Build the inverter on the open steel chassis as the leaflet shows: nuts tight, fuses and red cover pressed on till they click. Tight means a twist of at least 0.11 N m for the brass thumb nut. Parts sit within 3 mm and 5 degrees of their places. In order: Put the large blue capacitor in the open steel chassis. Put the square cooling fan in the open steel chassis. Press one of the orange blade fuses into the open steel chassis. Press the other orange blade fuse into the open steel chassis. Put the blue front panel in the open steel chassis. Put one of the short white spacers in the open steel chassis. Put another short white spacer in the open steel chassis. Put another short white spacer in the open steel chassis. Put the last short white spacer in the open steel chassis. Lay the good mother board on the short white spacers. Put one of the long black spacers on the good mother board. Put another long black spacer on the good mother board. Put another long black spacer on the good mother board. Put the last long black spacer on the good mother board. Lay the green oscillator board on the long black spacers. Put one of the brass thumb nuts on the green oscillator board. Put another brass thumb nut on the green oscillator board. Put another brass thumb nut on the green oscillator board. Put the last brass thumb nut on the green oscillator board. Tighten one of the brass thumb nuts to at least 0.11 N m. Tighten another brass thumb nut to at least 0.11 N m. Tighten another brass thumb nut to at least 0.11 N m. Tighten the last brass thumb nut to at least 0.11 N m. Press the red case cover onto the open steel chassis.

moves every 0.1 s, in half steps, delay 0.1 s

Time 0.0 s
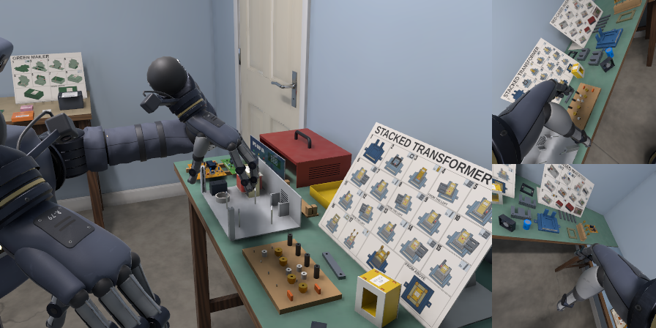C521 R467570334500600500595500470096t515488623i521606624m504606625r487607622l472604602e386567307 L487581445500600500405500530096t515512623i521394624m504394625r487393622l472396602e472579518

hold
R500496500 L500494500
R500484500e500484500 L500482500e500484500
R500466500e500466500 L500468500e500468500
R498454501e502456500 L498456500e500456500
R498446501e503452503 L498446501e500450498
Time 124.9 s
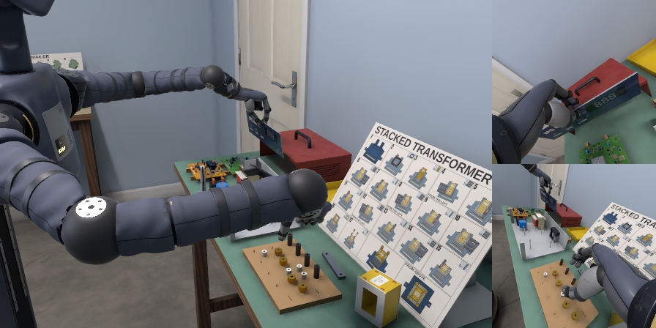C521 R521606448477591536550479584044t515517624i524575626m506576625r490541566l479539559e447573387 L510595599527596511411529465000t515460624i524447625m506447625r490457556l478459551e406569625

Rt500504500i500496500m500495500 L463492407497502505500
Rt500503500m500496500 L461498404497502505500
Rt500502499i500497499m500498499 L461498404497502503500
Rt501512497i499493498m500494498r500500498l500500499 L461500404497502503500e543502475
Rt500503500i500498500m500498500r500500499l500500501 L459500404497502505500i497512495
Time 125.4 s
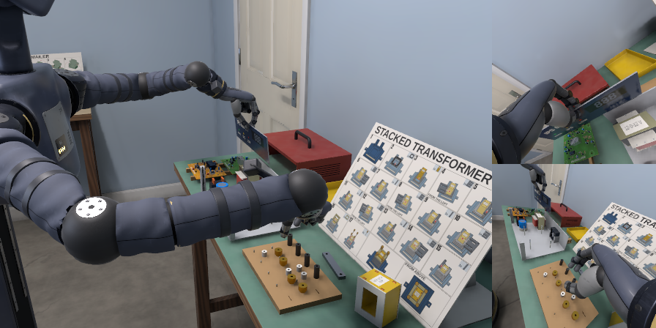C521 R521606448477591536550479584026t515525624i524566626m506567625r490541566l479539559e447573387 L499591574523597508409525466000t515460624i524447625m506447625r490457556l478459551e413570621

Rt501507498i500497499m500496499r500500498l500500499 L459500404497502505500
Rt499496501i501504501m500502501r500500501l500500501 L461498404497502505500
L463498405497502505500
L461498404497502505500e563500445
Rt500498501i500501500 L461498404497502505500e563474445
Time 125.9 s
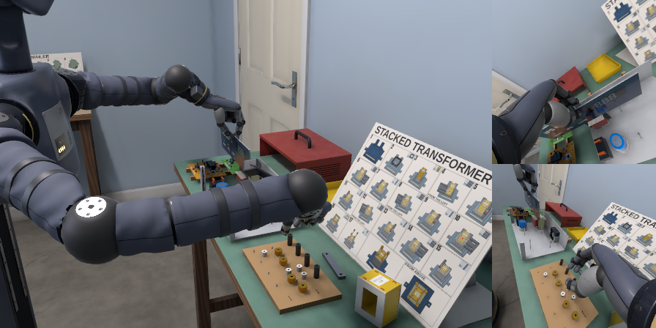C521 R521606448477591536550479584021t515529624i524565625m506565625r490540566l479539560e447573387 L488591547520598504408520467000t515460624i523448625m506447625r490457556l478459551e429572610

L463498407497502503500e559452444
L466498418497502503500e550446444
L471500433497502503500e538450452
L480504456e526466467
Re500498498 L489506477e515480481
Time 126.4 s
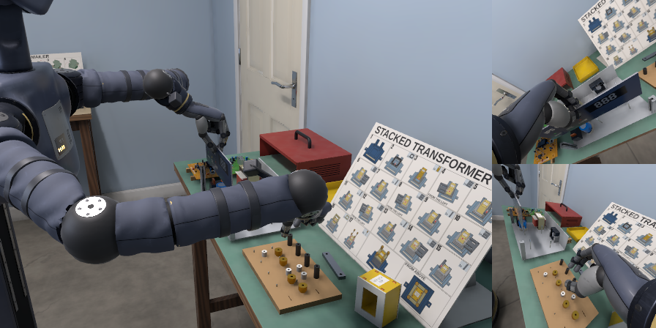C521 R521606448477591536550479584024t515527625i524566625m506566625r490541566l479539560e447573387 L478592524517599502407516468000t515460624i523448625m506447625r490457556l478459551e443561595

L496506491e505492495
hold
L498500500500500502500
L500496500
hold
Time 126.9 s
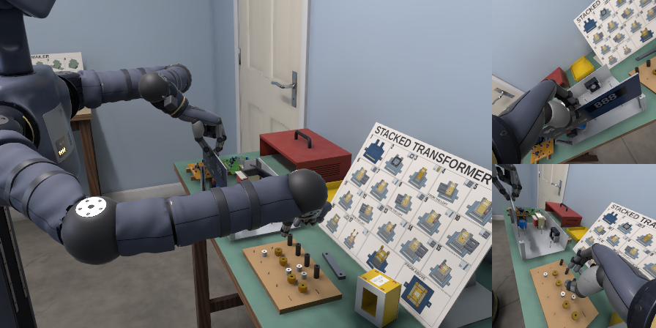C521 R521606448477591536550479584024t515527625i524566625m506566625r490541566l479539560e447573386 L477593521516599501407515468000t515460624i523448625m506447625r490457556l478459551e445559592

hold
hold
L500502500498498501500
L502506500496496501500e500492502
L502510500496496501500e500488502
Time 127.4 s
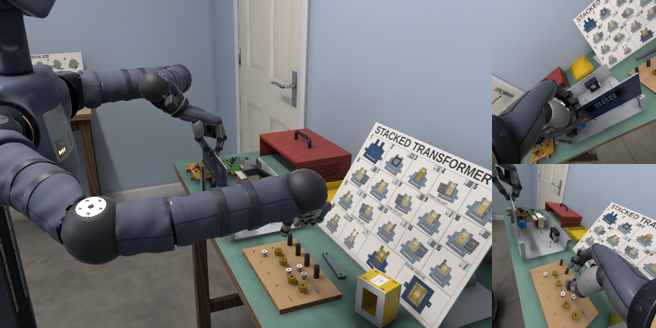C521 R521606448477591536550479584024t515527625i524566625m506566625r490541566l479539560e447573386 L477593520515599500407514467000t515460624i523448625m506447625r490457556l478459551e445559592

L500510500498496501500e500490500
L498510500e500490502
L500508500e500488502
L500506500e498492500
hold
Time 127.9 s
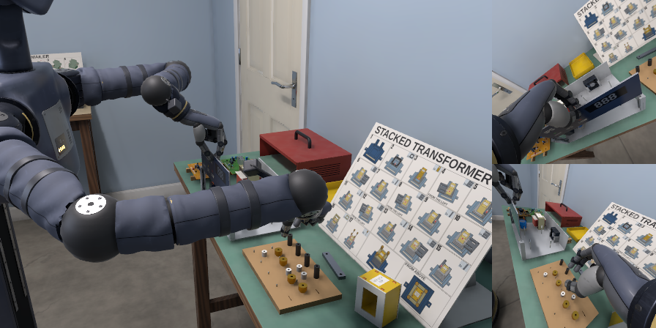C521 R521606448477591536550479584024t515527625i524566625m506566625r490541566l479539560e447572387 L477596520514599499407513464000t515460624i523448625m506447625r490457556l478459551e444556593

hold
hold
hold
hold
hold
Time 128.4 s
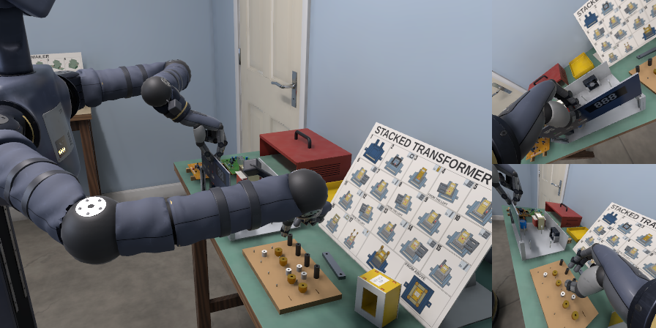C521 R521606448477591536550479584024t515527625i524566625m506566625r490541566l479539560e447573386 L477596520514599499407513464000t515460624i523448625m506447625r490457556l478459551e444555592

L497500503m500507497e498492500
L497502505e496488507
L497504503502500500500e498484501
L498508500e501482496
L500508498502500500500
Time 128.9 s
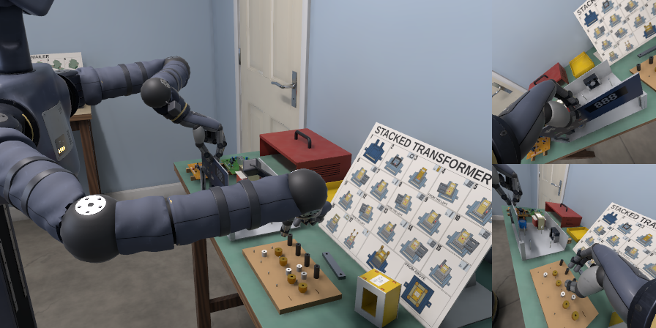C521 R521607448477591536550479584024t515527625i524566625m506566625r490541566l479539560e447572387 L477598521514599500407513464000t515460624i523448625m506447625r490457556l478459551e444553593

L500506498502500500500
L500514498504500501500
L501516496504500501500
L501512496
hold
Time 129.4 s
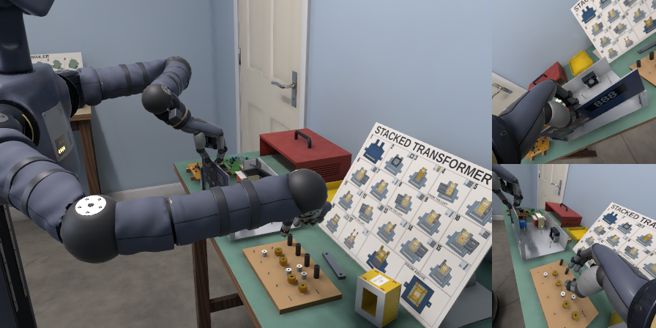C521 R521606448477591536550479584024t515527625i524566625m506566625r490541566l479539560e447572386 L477601520513599502407513465000t515460624i523448625m506447625r490457556l478459551e445553591

hold
hold
hold
L500486500t503480492m499508496e500486502
L498474500502500500500e499466498
L498470500e497456497
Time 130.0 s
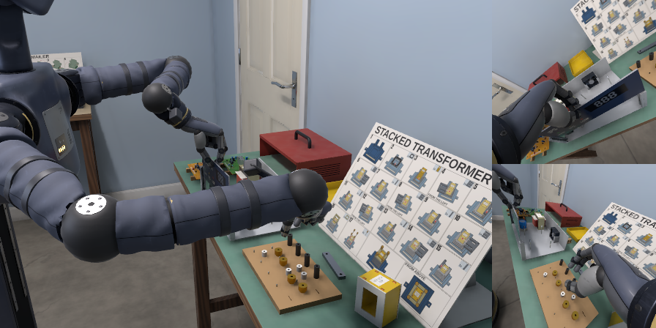C521 R521606448477591536550479584024t515527625i524566625m506566625r490541566l479539560e447572387 L477599520513599502407513465000t515460624i523448625m506447625r490457556l478459551e445552591

L500468500e496466501
L500468500e496468501
L498474501e495474503
L498484500e498486501
L500494500e498492500
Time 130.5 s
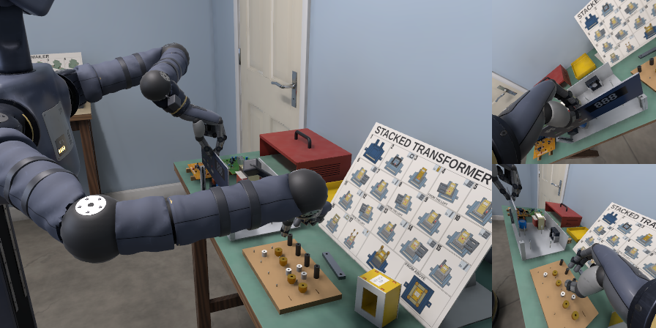C521 R521606448477591536550479584024t515527625i524566625m506566625r490541566l479539560e447572386 L477592520513599503407513465000t515460624i523448625m506447625r490457556l478459551e444543591

hold
hold
hold
hold
hold
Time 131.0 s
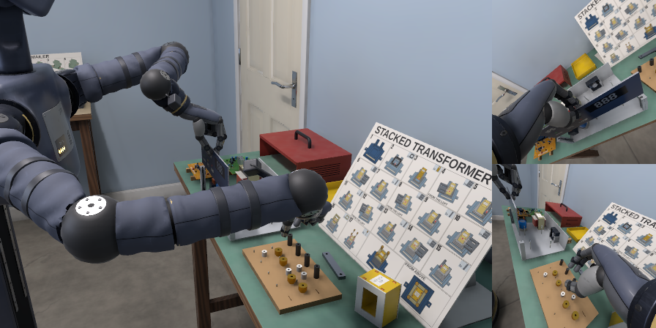C521 R521606448477591536550479584024t515527625i524566625m506566625r490541566l479539560e447572386 L477592520513599503407513465000t515460624i523448625m506447625r490457556l478459551e444542591

L500506500
L500512500498498500500
L500514502
L500512502
L500512500
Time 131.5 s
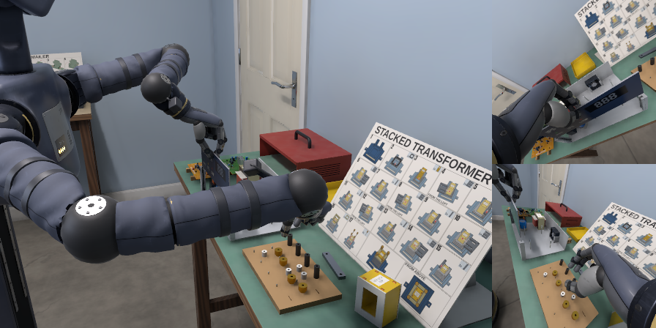C521 R521606448477591536550479584024t515527625i524566625m506566625r490541566l479539560e447572386 L477594521513599502408513464000t515460624i523448625m506447625r490457556l478459551e444544591

L500510500
hold
hold
hold
hold
hold
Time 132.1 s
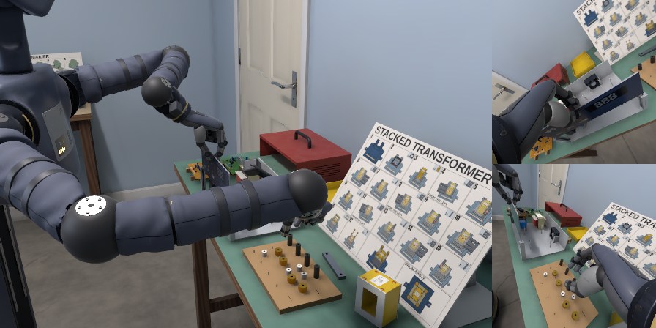C521 R521606448477591536550479584024t515527625i524566625m506566625r490541566l479539560e447572386 L477596521513599502408513464000t515460624i523448625m506447625r490457556l478459551e444545591

L498502501
L497504503502500499500
L497506503
L500506500502500500500
L500508498
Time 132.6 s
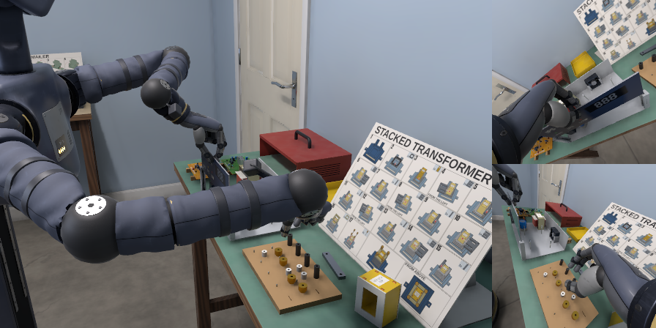C521 R521606448477591536550479584024t515527625i524566625m506566625r490541566l479539560e447572386 L477597521514599503408514464000t515460624i523448625m506447625r490457556l478459551e445545591

L500510498502500500500
L501514496504500501500
L501516496504500501500
L499510496
L499502498
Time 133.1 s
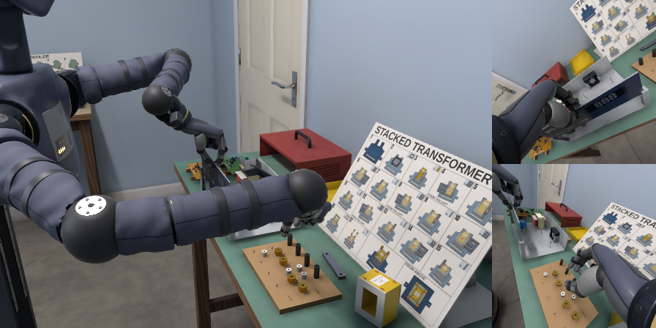C521 R521606448477591536550479584024t515527625i524566625m506566625r490541566l479539560e447572386 L477601520513599506408514464000t515460624i523448625m506447625r490457556l478459551e446547589

hold
hold
hold
L500512500502500500500
L500526498
L500538498
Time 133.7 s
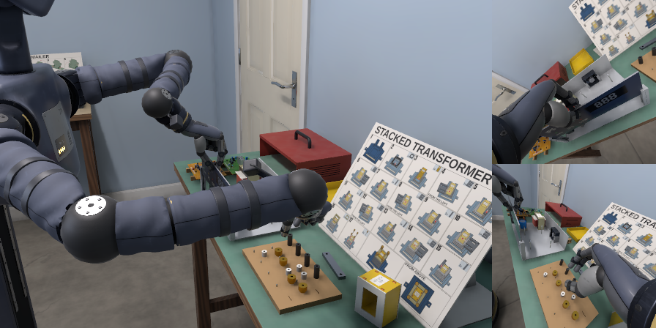C521 R521606448477591536550479584024t515527625i524566625m506566625r490541566l479539560e447572386 L477603520513599507408514464000t515460624i523448625m506447625r490457556l478459551e446548588

L500544500e504520493
L498548500e505518497
L500544500
L500532500
L498522500
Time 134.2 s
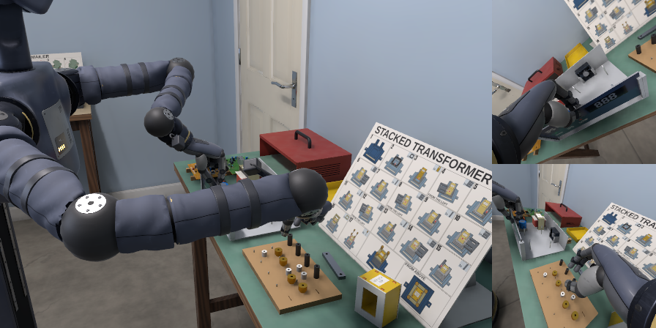C521 R521606448477591536550479584024t515527625i524566625m506566625r490541566l479539560e447572387 L477615520512599507408514464000t515460624i523448625m506447625r490457556l478459551e448554587

L498510500
hold
hold
L500500500t501490497i499506498m500504498
L500498500t500501500i500501500m500501500
Lt500501500i500499500m500498500
